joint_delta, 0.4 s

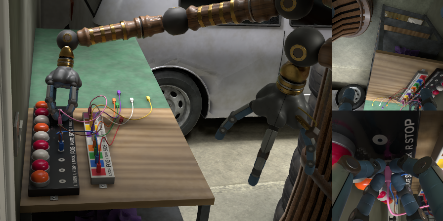R joints 44 69 -86 45 105 -73 -130, 845 -373 58, 9 52 -85, -59 71 38, 18, tips 0 -18 179, 17 0 179, 0 20 179, -19 0 179. L joints 99 97 -84 143 -75 78 102, 394 367 322, 5 -20 -98, 53 83 -15, 195, tips 0 110 179, 110 0 179, 0 -110 179, -110 0 179. Torso joints 452. Base. Camera 892 1336 885, -23 -88 -42, -97 21 10

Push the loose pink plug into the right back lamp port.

R492546424563433519608485t500500500i500500500m489483490r517511490 L500500499500499500500500 B500500500
